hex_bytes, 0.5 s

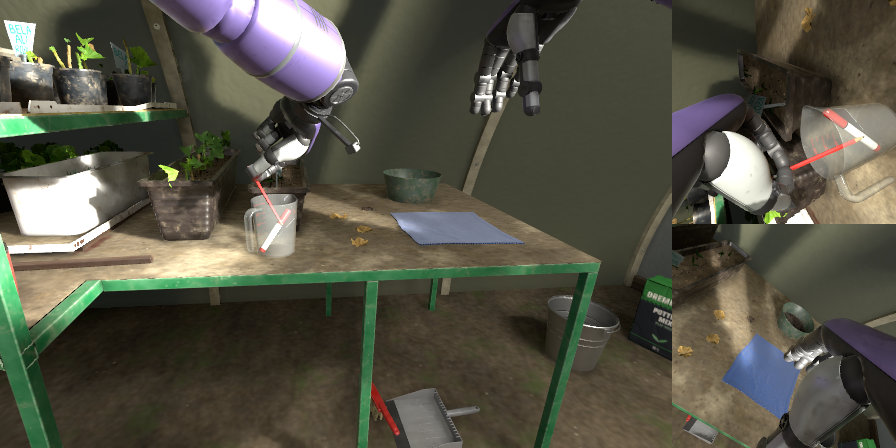R 363 -12 815, 0 100 0, -12 0 99, 168, tips 26 -18 216, 37 182 218, 7 183 219, -22 184 213, -49 181 180. L -207 176 892, -76 65 -3, -7 -13 -99, 0, tips 29 -72 195, 32 -95 197, 12 -79 109, -18 -75 98, -39 -74 89. Camera 377, 1 31 95, 100 -2 0

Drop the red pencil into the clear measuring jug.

8007FF8008008008000008008008008008008008008008008008008008008008007E38037E2800800800FFF7F08B88257E675782880080D8218028098167FC803810
